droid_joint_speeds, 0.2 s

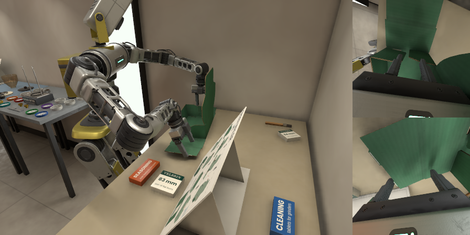R joints 57 38 -90 117 35 -82 99, 400 -115 33, 39 -2 -92, 25 96 9, 96. L joints 71 48 -83 92 77 -83 -66, 476 250 90, 2 0 -100, 95 -32 2, 46. Torso joints 426. Base. Camera 420 -877 548, -8 90 -43, 100 7 -4

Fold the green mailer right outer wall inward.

[0.08, -0.01, 0.16, 0.20, 0.05, -0.22, 0.16, 0.13, 0.00, 0.00, 0.00, 0.00, 0.00, 0.00, 0.00, 0.58, 0.000, 0.000, 0.000, 0.00]
